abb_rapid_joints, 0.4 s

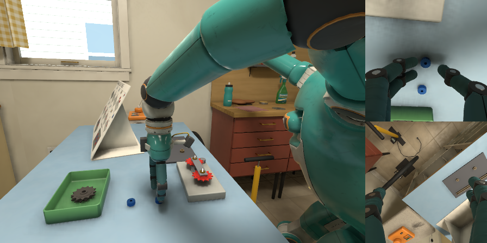R joints 135 64 -67 87 115 -115 -29, 478 -167 341, 0 0 -100, 0 100 0, 126, tips 0 -75 146, 12 74 147, -12 74 147. L joints 132 94 -122 108 -77 67 161, 462 386 41, 0 0 -100, -61 79 1, 31, tips 0 27 146, 12 -21 147, -12 -21 146. Torso joints 401. Base. Camera 253 725 318, 40 -88 -26, -91 -42 3
T_ROB_R: MoveAbsJ [134.9,63.7,-67.2,86.6,115.5,-114.7,-29.2], vmax, fine, tool0;
T_ROB_R: g_MoveTo 126.1;
T_ROB_R: Set_thumb [0.0,-74.9,145.6];
T_ROB_R: Set_index [11.5,73.6,146.7];
T_ROB_R: Set_middle [-11.5,73.6,146.7];
T_ROB_L: MoveAbsJ [132.4,93.8,-122.2,108.1,-76.7,66.8,160.7], vmax, fine, tool0;
T_ROB_L: g_MoveTo 31.1;
T_ROB_L: Set_thumb [0.0,27.2,145.6];
T_ROB_L: Set_index [11.5,-20.7,146.5];
T_ROB_L: Set_middle [-11.5,-21.4,146.2];
Set_torso [400.8];
Set_base [0.0,0.0,0.0];

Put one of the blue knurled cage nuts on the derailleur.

T_ROB_R: MoveAbsJ [135.0,63.7,-67.2,86.5,115.5,-114.8,-29.2], vmax, fine, tool0;
T_ROB_L: MoveAbsJ [131.9,93.6,-122.4,108.3,-77.1,66.0,160.7], vmax, fine, tool0;
T_ROB_L: g_MoveTo 28.0;
T_ROB_L: Set_thumb [0.0,23.6,145.1];
T_ROB_L: Set_index [11.5,-21.7,146.2];
T_ROB_L: Set_middle [-11.5,-22.1,146.3];
Set_base [-0.1,-0.1,0.0];
